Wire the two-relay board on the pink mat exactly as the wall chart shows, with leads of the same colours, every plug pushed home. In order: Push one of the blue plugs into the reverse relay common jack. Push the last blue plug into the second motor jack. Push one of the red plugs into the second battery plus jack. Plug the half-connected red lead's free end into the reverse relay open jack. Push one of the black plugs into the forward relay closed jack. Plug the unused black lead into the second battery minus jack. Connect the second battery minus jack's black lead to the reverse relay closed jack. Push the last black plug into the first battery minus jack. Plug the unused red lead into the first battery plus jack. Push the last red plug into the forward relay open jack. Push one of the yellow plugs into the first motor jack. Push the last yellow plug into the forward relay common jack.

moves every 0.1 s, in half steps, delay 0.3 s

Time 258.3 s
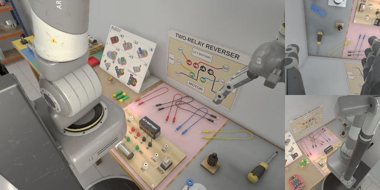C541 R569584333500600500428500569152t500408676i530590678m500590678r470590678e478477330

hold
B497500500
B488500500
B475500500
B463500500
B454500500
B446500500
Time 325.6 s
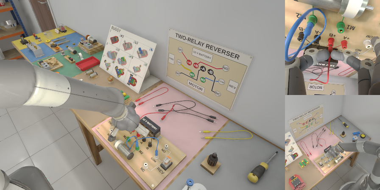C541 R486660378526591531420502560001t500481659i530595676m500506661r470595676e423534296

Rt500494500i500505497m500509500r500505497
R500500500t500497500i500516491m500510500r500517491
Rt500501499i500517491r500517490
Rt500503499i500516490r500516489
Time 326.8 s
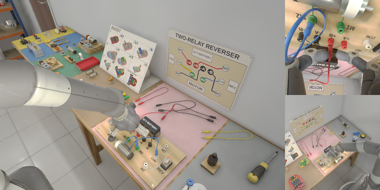C541 R486660378526592530420502560014t500480658i530624657m500517660r470625657e423534296

R509488505469502526500
R509488505466502527500
R507492504472500523500
R506496502481500515500
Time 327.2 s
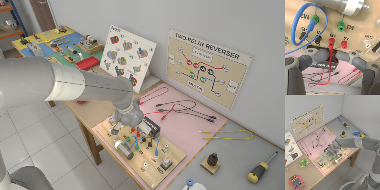C541 R487658379510599512420501560014t500480658i530624657m500517660r470625657e435537297

R502496501
R500498500497500501500
hold
hold
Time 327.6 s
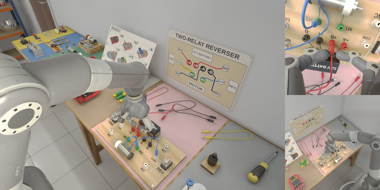C541 R488657379500600500420500560014t500480658i530624657m500518660r470625657e446542301

R501498503t500504500m500496500
R503498505t500505500m500495500
R505498506
Rt500504500m500495500
R502498501t500504500m500495500
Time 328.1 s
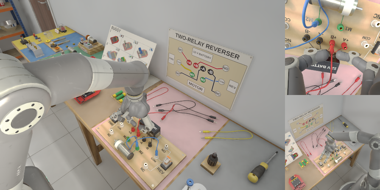C541 R488657379500600500420500560011t500481658i530624657m500516660r470625657e447542302

Rt500504500m500495500
R500502500t500504500m500495500
R499502497t500505500m500495500
R497506497t500502500m500499500
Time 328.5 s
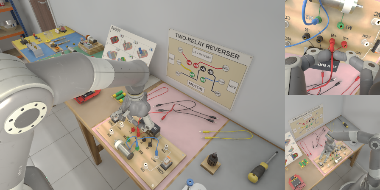C541 R489656380500600500420500560001t500486658i530624657m500510660r470625657e447543302

R495510494t500503498i500499501m500494497r500499501
R497516495i500498502m500493496r500498502
R499522497t500503498r500497502
R498524499i500498502
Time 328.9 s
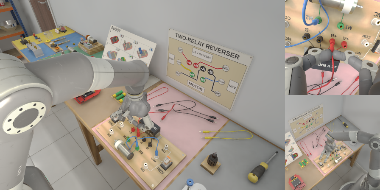C541 R488657379500600500420500560000t500488659i530624657m500510661r470625657e447542302

R498524499r500498501
R499518497i500499501r500497502
R501514498
R500508500
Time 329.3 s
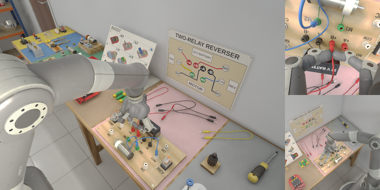C541 R488659379501600500420500560000t500487656i530622660m500509658r470621660e448543302

R498504499
R498504499
hold
hold
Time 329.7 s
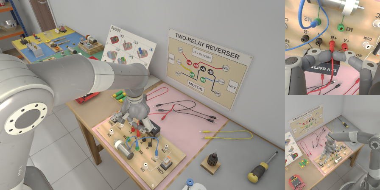C541 R488659379501600500420500560000t500487657i530621660m500509659r470618662e447543302

R501502498r500499501
R501498498i500499501m500494498
R500494500r500498502
R500492500i500498501r500498502
Rt500503499i500496503m500495498r500494504
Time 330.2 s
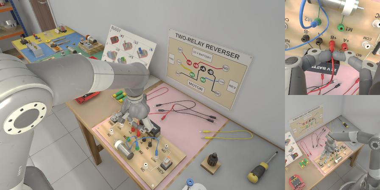C541 R488658379500600500420500560000t500487657i530621660m500509660r470618662e447542302

Ri500496503r500492505
Ri500492506r500492505
hold
Ri500494504r500496503
